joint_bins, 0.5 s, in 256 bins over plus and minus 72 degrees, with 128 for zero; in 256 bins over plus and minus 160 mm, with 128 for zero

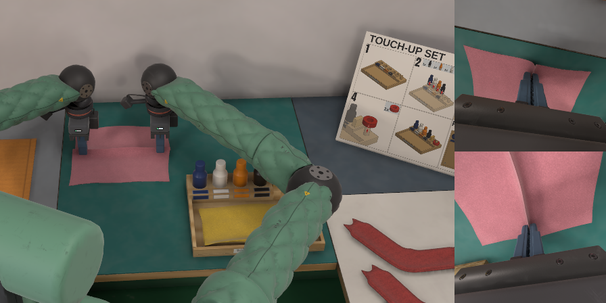R joints 78 37 -78 80 -101 93 134, 924 -235 844, 0 0 -100, 100 -3 0, 2. L joints 85 16 -90 70 -94 87 -37, 928 -36 843, 0 0 -100, 100 -4 0, 2. Torso joints 582. Base. Camera -585 -182 2127, 75 -11 -65, -11 -99 5

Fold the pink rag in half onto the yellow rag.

130 128 129 129 130 131 129 8 131 128 129 129 130 131 128 8 128 128 128 128
